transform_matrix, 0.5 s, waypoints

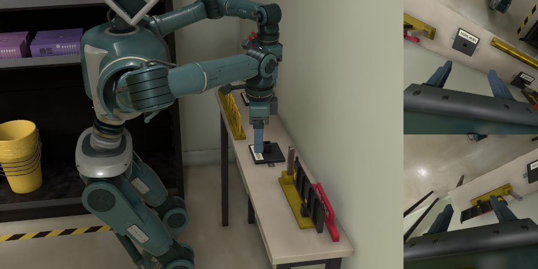R 361 -342 1057, 2 3 -100, 21 98 4, 79. L 471 31 1057, 0 0 -100, -22 98 0, 77. Base. Camera 112 -1372 1674, 9 86 -50, 99 -12 -3
right matrix: -0.976 0.215 0.021 0.361 0.215 0.976 0.032 -0.342 -0.014 0.035 -0.999 1.057; gripper: 0.079
left matrix: -0.975 -0.222 0.002 0.471 -0.222 0.975 0.000 0.031 -0.002 -0.001 -1.000 1.057; gripper: 0.077
base: 0.000 0.000 0.000

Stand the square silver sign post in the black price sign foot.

right matrix: -0.835 0.546 0.059 0.354 0.549 0.828 0.115 -0.380 0.014 0.128 -0.992 1.052; gripper: 0.032
left matrix: -0.820 -0.572 0.004 0.454 -0.572 0.820 0.001 0.064 -0.004 -0.002 -1.000 1.028; gripper: 0.025
